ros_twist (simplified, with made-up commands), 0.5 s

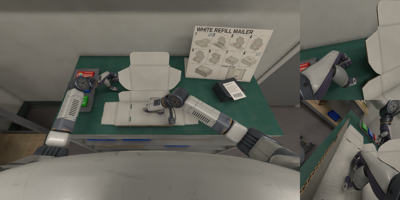R 426 -22 804, 9 -2 -100, 14 99 0, 30, tips 16 16 107, 16 78 107, 6 44 74, -10 40 66, -22 39 59. L 588 198 859, 4 -59 -81, -100 4 -8, 48, tips 15 -15 124, 21 -78 125, 4 -78 125, -13 -79 121, -28 -81 109. Base. Head 0 60. Camera 116 0 1485, 50 0 -87, 0 -100 0

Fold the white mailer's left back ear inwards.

right_twist: {linear: {x: 0.000, y: 0.000, z: -0.026}, angular: {x: 0.00, y: 0.02, z: 0.00}}
right_gripper: {position: 0.030}
right_thumb: {thumb_x: 0.000, thumb_y: 0.000, thumb_z: 0.000}
right_index: {index_x: 0.000, index_y: 0.000, index_z: 0.000}
right_middle: {middle_x: 0.000, middle_y: 0.000, middle_z: 0.000}
right_ring: {ring_x: 0.000, ring_y: 0.000, ring_z: 0.000}
right_little: {little_x: 0.000, little_y: 0.000, little_z: 0.000}
left_twist: {linear: {x: -0.051, y: -0.046, z: -0.025}, angular: {x: -0.56, y: 0.17, z: -0.03}}
left_gripper: {position: 0.048}
left_thumb: {thumb_x: 0.000, thumb_y: 0.000, thumb_z: 0.000}
left_index: {index_x: 0.000, index_y: 0.000, index_z: 0.000}
left_middle: {middle_x: 0.000, middle_y: 0.000, middle_z: 0.000}
left_ring: {ring_x: 0.000, ring_y: 0.000, ring_z: 0.000}
left_little: {little_x: 0.000, little_y: 0.000, little_z: 0.000}
cmd_vel: {linear: {x: 0.000, y: 0.000}, angular: {z: 0.000}}
head: {pan: 0.00, tilt: 0.00}
